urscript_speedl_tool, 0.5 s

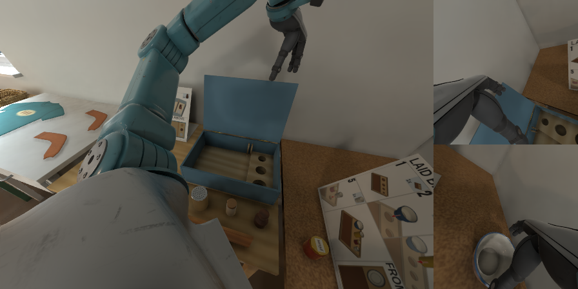R 673 490 -46, 0 100 0, 87 0 50, 96, tips 15 -27 115, 21 120 115, 4 118 118. L 191 119 443, 0 100 0, -74 0 -67, 96, tips 15 12 123, 21 -106 124, 4 -106 125. Base. Head 63 42. Camera 559, 0 67 75, 100 0 0

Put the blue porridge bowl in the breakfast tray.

speedl(in_tool([0.000, -0.001, 0.040, 0.00, 0.00, 0.00]), a=5) # right
rq_move(0) # right
set_thumb([0.000, 0.012, 0.007]) # right
set_index([0.000, -0.015, 0.009]) # right
set_middle([0.000, -0.016, 0.011]) # right
speedl(in_tool([0.000, 0.000, 0.000, 0.00, 0.00, 0.00]), a=5) # left
rq_move(0) # left
set_thumb([0.000, 0.000, 0.000]) # left
set_index([0.000, 0.000, 0.000]) # left
set_middle([0.000, 0.000, 0.000]) # left
set_base([0.000, 0.000, 0.000])
set_head([0.00, 0.00])
